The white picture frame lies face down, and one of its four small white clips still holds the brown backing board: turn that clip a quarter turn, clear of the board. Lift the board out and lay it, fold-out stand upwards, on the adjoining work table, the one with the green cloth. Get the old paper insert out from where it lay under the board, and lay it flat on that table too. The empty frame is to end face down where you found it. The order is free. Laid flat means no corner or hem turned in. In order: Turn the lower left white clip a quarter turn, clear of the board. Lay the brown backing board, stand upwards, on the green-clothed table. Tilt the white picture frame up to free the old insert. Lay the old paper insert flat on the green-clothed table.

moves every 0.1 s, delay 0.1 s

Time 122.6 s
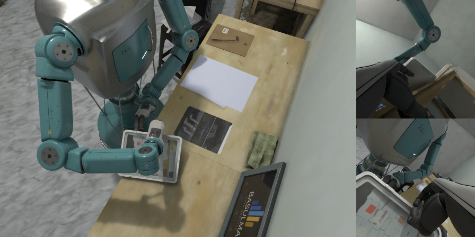C561 R482717351505596529518471594000t518536606i519554608m507545562e410685320 L462739359490546412505589545072t515512623i516394624m506457575e509708463

L504495494
L501493495
L500492496
L500492496
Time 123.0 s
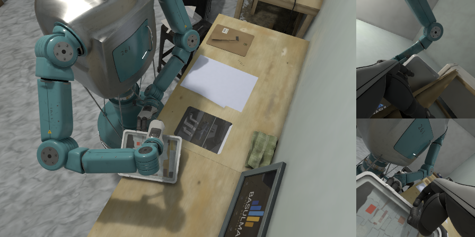C561 R483717351505596529518471594000t518536606i519554608m507545562e410685320 L464737356490546412505589546072t515512623i516394624m506457575e510708462

L501493497
L500496498
hold
hold
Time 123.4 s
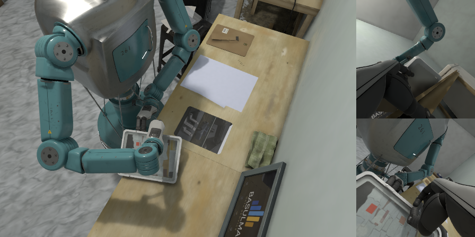C561 R482717351505596529518471594000t518536606i519554608m507545562e410685320 L464735355490546412505589546072t515512623i516394624m506457575e510708462

hold
L497499501
L494499502i499500500
L493499502
L493499501
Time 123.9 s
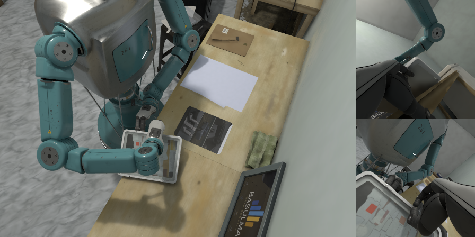C561 R482717351505596529518471594000t518536606i519554608m507545562e410685320 L462734356490546412505589546072t515512623i515395624m506457575e509708463

L493499501i500499500
L493499502e498500498
L493499502
L494499501
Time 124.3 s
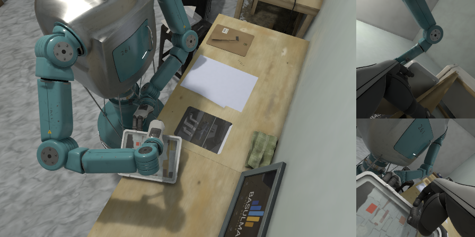C561 R482717351505596529518471594000t518536606i519554608m507545562e410685320 L460734356490546412505589545071t515512623i515396624m506457575e508709462

Li501498499
Li501497499
L500500500
hold
Li501496498
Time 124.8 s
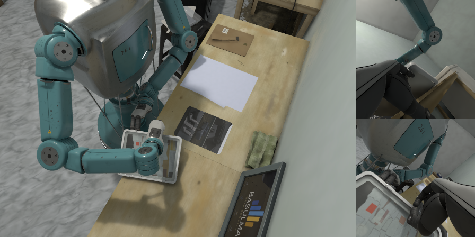C561 R482717351505596529518471594000t518536606i519554608m507545562e410685320 L458734356490546412505589546071t515512623i515395624m506457575e508709463

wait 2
Li500495498
hold
Li500494498
hold
Li500495498
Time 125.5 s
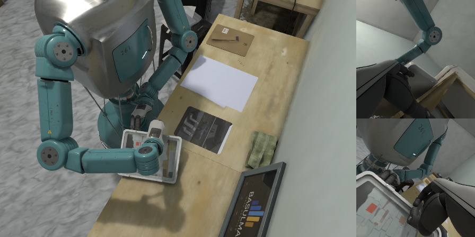C561 R482717351505596529518471594000t518536606i519554608m507545562e410685320 L458734356490546412505589546072t515512623i516394624m506457575e508709463

hold
hold
L496499500i499499499
L492499500
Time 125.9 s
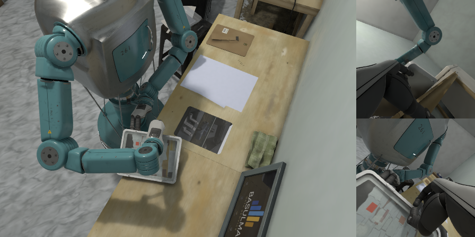C561 R483717351505596529518471594000t518536606i519554608m507545562e410685320 L458734356490546412505589546073t515512623i515393623m506457575e507709463

L490498500i499499499
L490499501i500497499
L490499501
L491499500
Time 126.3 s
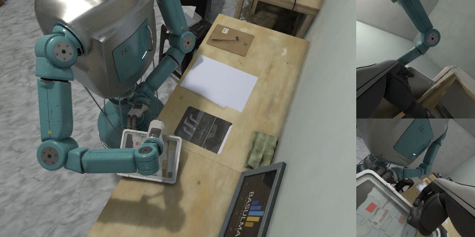C561 R482717351505596529518471594000t518536606i519554608m507545562e410685320 L454733357490546412505589546072t515512623i514394624m506457575e504710462

L494499499i501497499
Li502498499
Li502499500
hold
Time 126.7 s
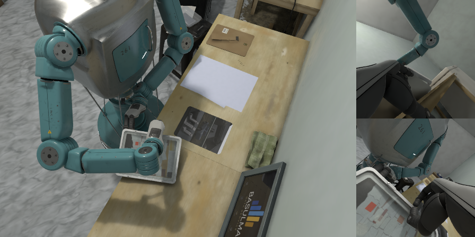C561 R482717351505596529518471594000t518536606i519554608m507545562e410685320 L452733356490546412505589545072t515512623i515394624m506457575e503710462

hold
L498500501
L495499501
L493499501i500499500
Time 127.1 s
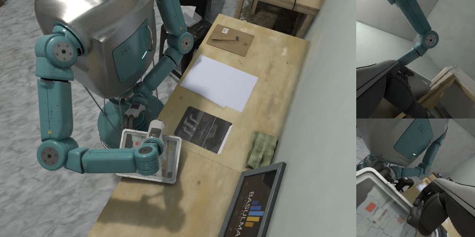C561 R482717351505596529518471594000t518536606i519554608m507545562e410685320 L451733357490546412505589546073t515512623i516393623m506457575e503711462

L494499501
hold
Li499500500
hold
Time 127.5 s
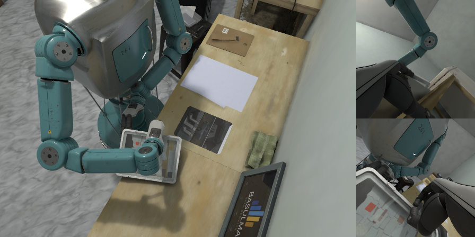C561 R483717351505596529518471594000t518536606i519554608m507545562e410685320 L450733357490546412505589546072t515512623i515394624m506457575e502711462

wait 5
L501499502
L503498503
L505498503
L506499502
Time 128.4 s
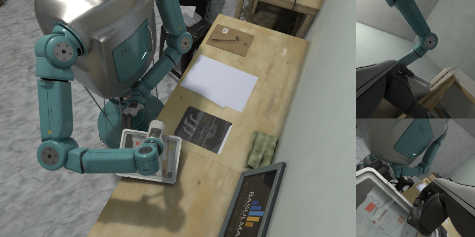C561 R483717351505596529518471594000t518536606i519554608m507545562e410685320 L451732358490546412505589546072t515512623i515394624m506457575e503711464

L507500501
L507500500
L507500499
L506500498
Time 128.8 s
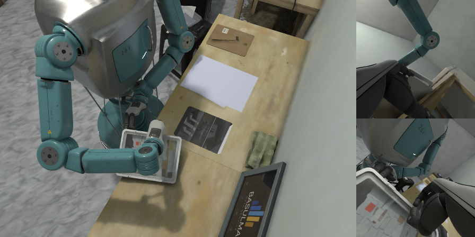C561 R482717351505596529518471594000t518536606i519554608m507545562e410685320 L453732358490546412505589546072t515512623i515394624m506457575e505710464

L506501497
L506502496
L505502496
L504501496
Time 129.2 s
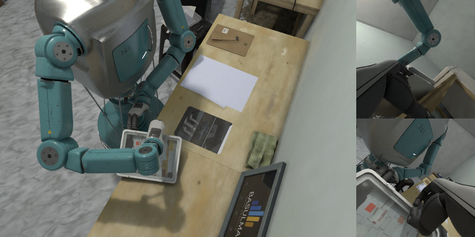C561 R483717351505596529518471594000t518536606i519554608m507545562e410685320 L456733357490546412505589545072t515512623i515394624m506457575e506710463

L503500497
hold
hold
L500500500
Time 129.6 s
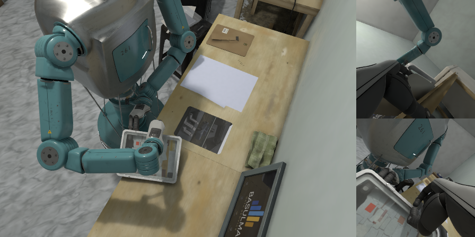C561 R482717351505596529518471594000t518536606i519554608m507545562e410685320 L457733356490546412505589545072t515512623i515394624m506457575e506710463

L500501500
L502503499e503498496
L504505499
L505506498
L505506498
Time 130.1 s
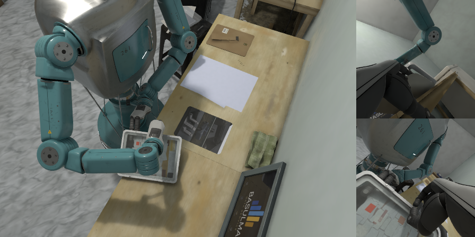C561 R483717351505596529518471594000t518536606i519553608m507545562e410685320 L458735355490546412505589545072t515512623i515394624m506457575e507709461

L504506498
L504506499
L502504499i500501500
hold
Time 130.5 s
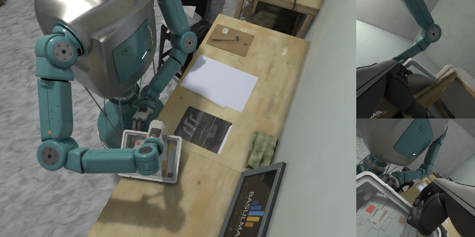C561 R483717351505596529518471594000t518536606i519553608m507545562e410685320 L460737355490546412505589545072t515512623i515394624m506457575e507709460

L500501500
hold
hold
hold
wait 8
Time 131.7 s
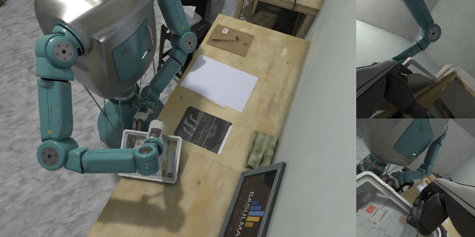C561 R483717351505596529518471594000t518536606i519553608m507545562e410685320 L460737355490546412505589545072t515512623i515395624m506457575e507709460

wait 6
Rt500510494
hold
hold
hold
hold
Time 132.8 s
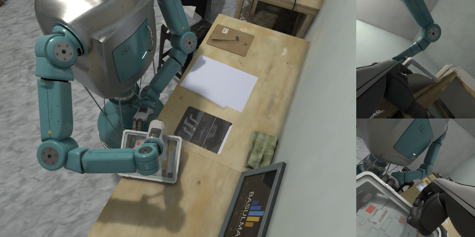C561 R483717351505596529518471594000t518536606i519553608m507545562e410685320 L460737355490546412505589545072t515512623i515395624m506457575e507709460

hold
hold
hold
hold
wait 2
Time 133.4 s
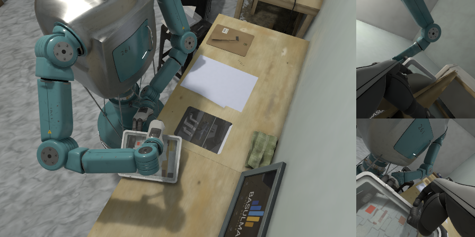C561 R482717351505596529518471594000t518536606i519553608m507545562e410685320 L460737355490546412505589545072t515512623i515395624m506457575e507709460

hold
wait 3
L500499500499500500500t500492502i500507502
L500498499t500490502i500511502
L500498499
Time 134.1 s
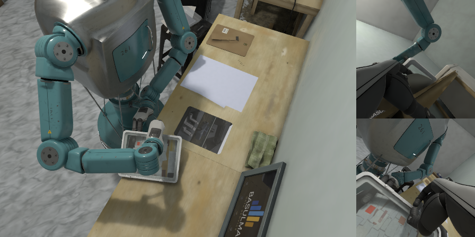C561 R483717351505596529518471594000t518536606i519553608m507545562e410685320 L460737355490545411505589545064t515507624i515400625m506457575e507709460

L501498499499500500500t500494500i500506500
L501498499t500496500i500505500
L500498499t500497500i500505500
L500498499499500500500t500496500i500506500
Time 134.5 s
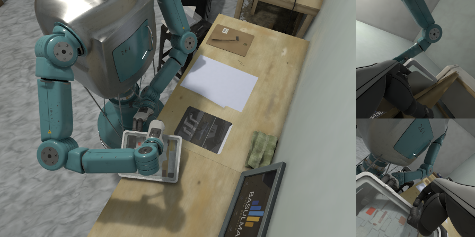C561 R483717351505596529518471594000t518536606i519553608m507545562e410685320 L460736354490544411505590544053t515500625i515409625m506457575e507708460

L501498499t500496500i500505500
L501498499i500505500
L501498499499500500500t500496500i500505500
L501498500t500496500i500505500
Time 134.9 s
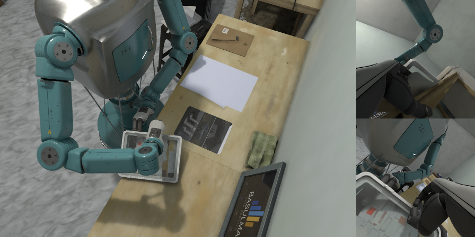C561 R482717351505596529518471594000t518536606i519553608m507545562e410685320 L460735354490543410505590543046t515496625i515415625m506457575e507708460

L500498499i500505500
L500498499499500500500t500496500i500505500
L501498499i500505500
L501498499t500497500i500505500
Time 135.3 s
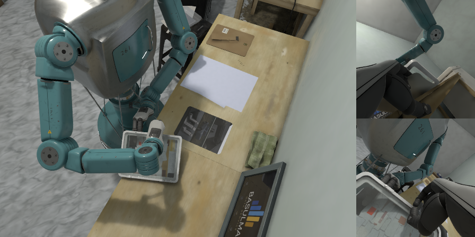C561 R482717351505596529518471594000t518536606i519553608m507545562e410685320 L461734353490542410505591542038t516492625i515421625m506457575e507708459

L501498499t500497500i500505500
L500498499499500500500t500496500i500505500
L501498499t500496500i500505500
L501498499t500496500i500505500
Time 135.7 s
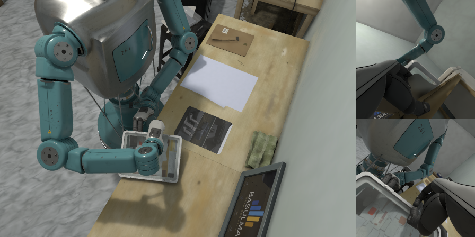C561 R483717351505596529518471594000t518536606i519553608m507545562e410685320 L461733353490541409505591541032t515488625i515426625m506457575e508708459

L501498499499500501500t500496500i500505500
L500498499t500495500i500505500
L500498499499500500500t500495500i500505500
L500498499t500495500i500505500
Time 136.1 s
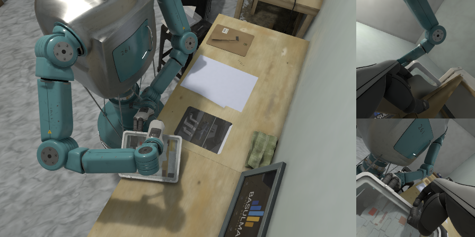C561 R483717351505596529518471594000t518536606i519553608m507545562e410685320 L461732352490540409504592540024t515483625i516431626m506457575e508708459

L501498499t500495500i500505500
L501497499499500500500t500495500i500506500
Lt500495500i500506500
L500498499499500500500t500494500i500506500
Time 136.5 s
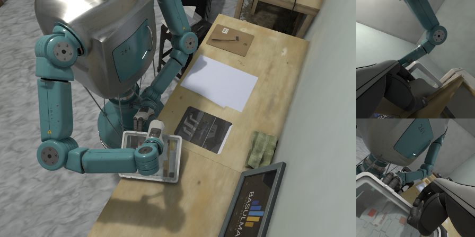C561 R483717351505596529518471594000t518536606i519553608m507545562e410685320 L461731352490539408504592539016t516478625i516437626m506457575e508708458

L500498499t499494500i500506500
L500498499t499494500i500506500
L501498499499500500500t500494500i501507500
L501498499t500494500i501507500
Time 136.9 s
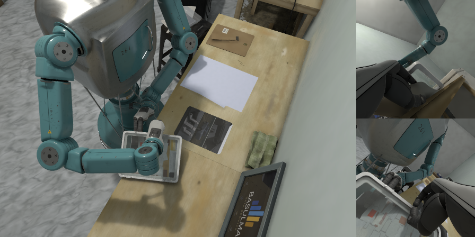C561 R483717351505596529518471594000t518536606i519554608m507545562e410685320 L462731352490538408505593538004t515470625i516445626m506457574e508707458

L500498499t500494500i501507499
L500497499t500494500i501507498
L501497499499500501500t500494500
L501498499t500494500
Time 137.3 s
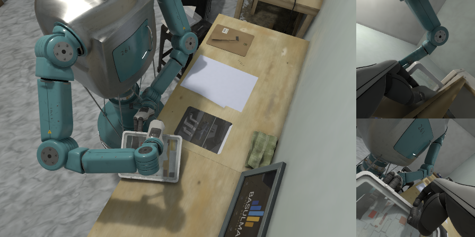C561 R483717351505596529518471594000t518536606i519554608m507545562e410685320 L462730351490537408504593537000t515465625i517450625m506457574e508707458

L501498499499500500500t500493499
L501497499t500492499
L500498499499500500500t500493499i500502500
L500499500t501490497i501508497m500500499
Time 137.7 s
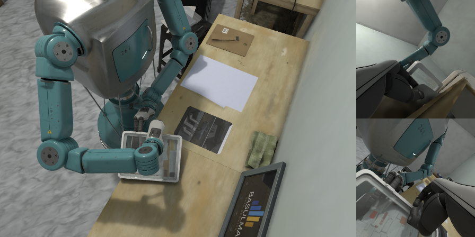C561 R483717351505596529518471594000t518536606i519554609m507545562e410685320 L462729351490536407504593536000t515462626i517448626m506457574e508707457

Lt502484494i503515494m500500497
Lt502480492i503518492
Lt502478492i503518492m500500497
Lm500500497
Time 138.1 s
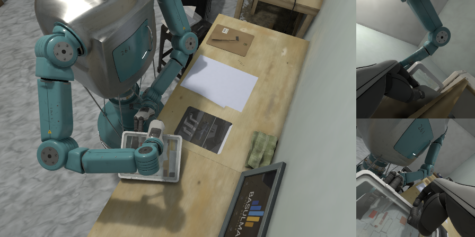C561 R482717351505596529518471594000t518536606i519554608m507545562e410685320 L462729351489536407504593535000t516462625i519450626m506457571e508707457

Lm500500497
Lm500500497
Lm500500497
Lm500500497
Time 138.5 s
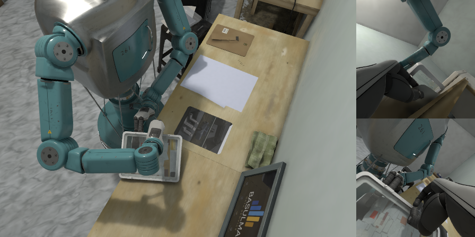C561 R482717351505596529518471594000t518536606i519554608m507545562e410685320 L462729351489536407504593535000t515462625i517449625m506457567e508707457

Lm500500497
Lm500499498
Lm500499498
hold
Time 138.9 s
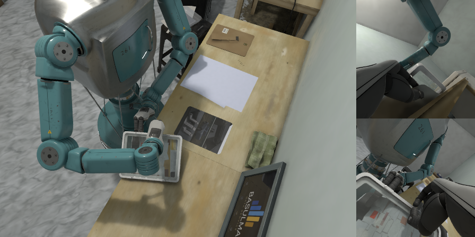C561 R482717351505596529518471594000t517536606i519554608m507545562e410685320 L462729351489536407504593535000t515462625i517449625m506457564e508707457

Lm500499499
Lm500499499
R501500500
R503500500
R505500500
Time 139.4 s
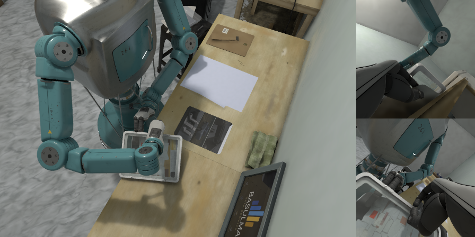C561 R483717351505596529518471594000t517536606i519554608m507545562e411685320 L462729351489536407504593535000t515462625i517449625m506455563e508707457

R506500499
R506500499
R506500499
R505499500
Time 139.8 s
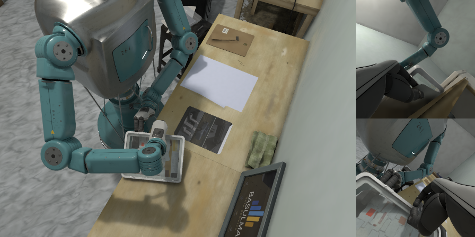C561 R485717351505596529518471594000t518536606i519554608m507545562e413686321 L462729351490536407504593535000t515462625i517449626m506455563e508707457

hold
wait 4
R501500500
R503500499
R505500499
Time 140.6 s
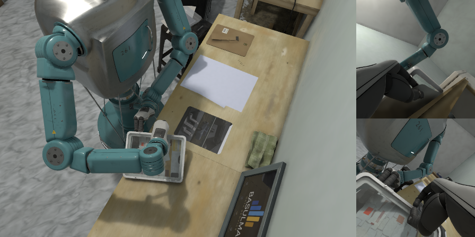C561 R486717351505596529518471594000t517536606i519554608m507545562e414686321 L462729351490536407504593535000t515462625i517449626m506455563e508707457

R506499500
R506499500
R506500499
R505500499
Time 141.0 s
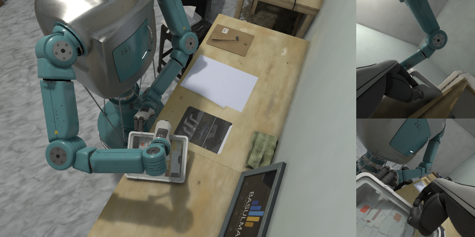C561 R489717350505596529518471594000t518536606i519554608m507545562e417686321 L462729351490536407504593535000t515462625i517449626m506455563e508707457

hold
hold
hold
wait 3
L499502499
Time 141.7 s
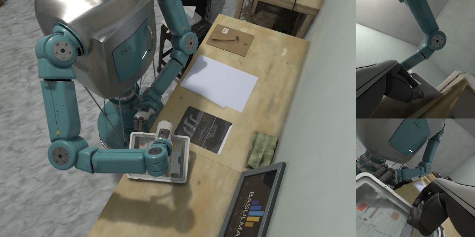C561 R490717350505596529518471594000t517536606i519554608m507545562e417686321 L462729351489536407504593535000t515462625i517449626m506455563e508707457

L499504499
L499506500
L499506500
L498506499
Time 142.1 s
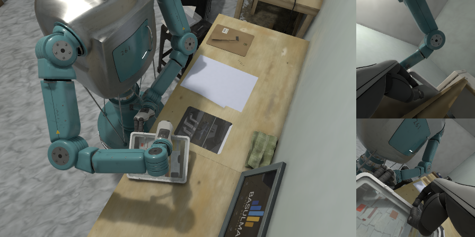C561 R490717350505596529518471594000t517536606i519554608m507545562e417686321 L461731351489536407504593535000t515462625i517449625m506455563e507707457

L499506499
L499506499
L500505499
L499505500
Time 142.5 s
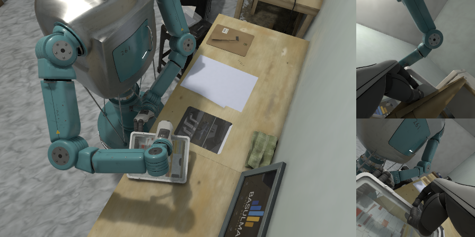C561 R490717350505596529518471594000t517536606i519554608m507545562e417686321 L461733350489536407504593535000t515462625i517449625m506455563e505708456

L499505500
L500504500
hold
hold
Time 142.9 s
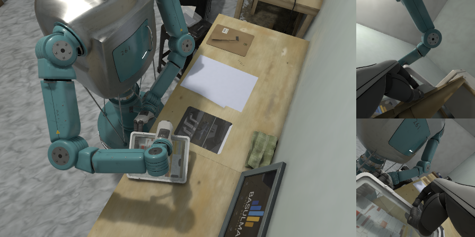C561 R490717350505596529518471594000t517536606i519554608m507545562e417686321 L461735350489536407504593535000t515462625i517449625m506455563e505708455

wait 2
R500500493499502500500
R500501485499504501500
R501502477498506501500
R501502472498508500500
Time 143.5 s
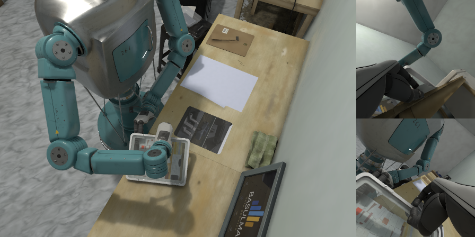C561 R490718346505596528522472593000t517536606i519554608m507545562e416685320 L461735350489536407504593535000t515462625i517449625m506455563e505708455

R501502468497509500500e494491493
R501504468497509501500e496491494 Le502498497
R503505468496508501500
R504506468495507501500
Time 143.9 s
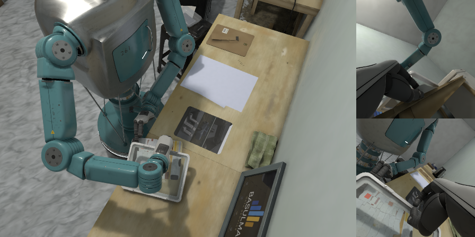C561 R490719333508597523534476591000t517536606i519554608m507545562e415682318 L461735350490536407504593535000t515462625i517449625m506455563e505707455

R504507468494507502500 L499500500
R505508468494507502500 L500499500
R505508469494507502500 L502492499501500500500
R505507470494507502500 L505484499503500499500
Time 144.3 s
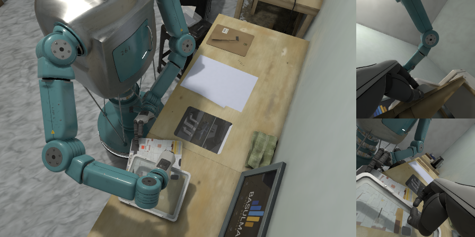C561 R492722318507599515544484588000t518536606i519554608m507545562e418680317 L461734350490536407504593536000t515462625i517449625m506455563e506707455

R504506475495506502500 L509475499505500499500
R503504482496504501500 L512468499506500500500
R501502491 L516464499505500500500e520495514
R500501497 L519463500505500499500e521493512
